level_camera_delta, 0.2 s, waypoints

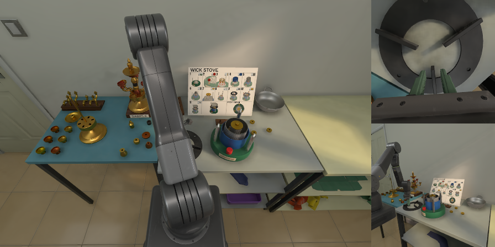R -48 762 514, 1 100 -1, 67 -1 -74, 31. Base. Head 0 48. Camera 1575, 0 75 67, 100 0 0

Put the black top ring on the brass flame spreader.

R500513500501500501500 B500500500
